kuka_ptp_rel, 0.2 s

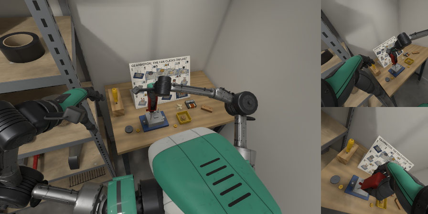R joints 130 20 -88 98 85 -90 77, 478 42 259, 0 -1 -100, 100 4 0, 36, tips 15 21 124, 21 72 126, 5 72 126, -13 71 121, -27 68 109. L joints 120 71 -28 112 114 -110 52, 278 253 457, 14 -37 -92, -96 17 -21, 90, tips 15 6 125, 21 -99 125, 4 -100 125, -12 -100 122, -28 -99 105. Torso joints 213. Base. Camera -24 163 850, 60 -21 -77, -20 -97 11

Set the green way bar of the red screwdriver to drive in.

R: GRIP(20.9)
L: PTP_REL {A1 0.10, A2 -0.09, A3 -0.01, A4 -0.10, A5 -0.02, A6 -0.10, A7 0.03}
L: GRIP(90.3)
